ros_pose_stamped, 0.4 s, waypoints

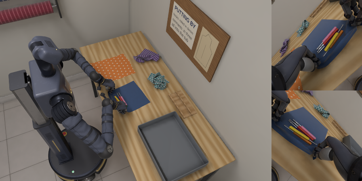R 419 -95 34, -2 -1 -100, 98 22 -2, 0, tips 17 42 126, 22 52 126, 7 49 126, -12 47 122, -28 49 110. L 410 110 22, -2 0 -100, -98 18 2, 0, tips 13 -45 123, 21 -47 125, 4 -48 125, -13 -47 121, -28 -49 109. Base. Camera 181 -938 1414, 24 56 -79, 92 -38 1
right_pose: {position: {x: 0.4193, y: -0.0947, z: 0.0339}, orientation: {x: -0.624, y: -0.781, z: 0.008, w: 0.006}}
right_gripper: {position: 0.0000}
right_thumb: {thumb_x: 0.0166, thumb_y: 0.0421, thumb_z: 0.1257}
right_index: {index_x: 0.0222, index_y: 0.0522, index_z: 0.1262}
right_middle: {middle_x: 0.0074, middle_y: 0.0488, middle_z: 0.1258}
right_ring: {ring_x: -0.0123, ring_y: 0.0466, ring_z: 0.1220}
right_little: {little_x: -0.0277, little_y: 0.0495, little_z: 0.1096}
left_pose: {position: {x: 0.4102, y: 0.1102, z: 0.0221}, orientation: {x: 0.642, y: -0.767, z: -0.008, w: 0.006}}
left_gripper: {position: 0.0000}
left_thumb: {thumb_x: 0.0126, thumb_y: -0.0449, thumb_z: 0.1229}
left_index: {index_x: 0.0210, index_y: -0.0471, index_z: 0.1246}
left_middle: {middle_x: 0.0042, middle_y: -0.0478, middle_z: 0.1255}
left_ring: {ring_x: -0.0127, ring_y: -0.0470, ring_z: 0.1212}
left_little: {little_x: -0.0278, little_y: -0.0490, little_z: 0.1094}
base: {forward: 0.0000, left: 0.0000, turn_left: 0.000}

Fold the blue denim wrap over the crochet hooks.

right_pose: {position: {x: 0.4193, y: -0.0952, z: 0.0384}, orientation: {x: -0.625, y: -0.781, z: 0.008, w: 0.005}}
right_thumb: {thumb_x: 0.0197, thumb_y: 0.0825, thumb_z: 0.1046}
right_index: {index_x: 0.0186, index_y: 0.0294, index_z: 0.1152}
right_middle: {middle_x: 0.0051, middle_y: 0.0377, middle_z: 0.1196}
right_ring: {ring_x: -0.0123, ring_y: 0.0471, ring_z: 0.1220}
right_little: {little_x: -0.0276, little_y: 0.0494, little_z: 0.1096}
left_pose: {position: {x: 0.4098, y: 0.1102, z: 0.0370}, orientation: {x: 0.642, y: -0.767, z: -0.008, w: 0.005}}
left_gripper: {position: 0.0001}
left_thumb: {thumb_x: 0.0201, thumb_y: -0.0757, thumb_z: 0.1054}
left_index: {index_x: 0.0187, index_y: -0.0282, index_z: 0.1149}
left_middle: {middle_x: 0.0049, middle_y: -0.0382, middle_z: 0.1201}
left_ring: {ring_x: -0.0127, ring_y: -0.0468, ring_z: 0.1211}
left_little: {little_x: -0.0277, little_y: -0.0490, little_z: 0.1094}
base: {forward: 0.0000, left: 0.0000, turn_left: 0.001}
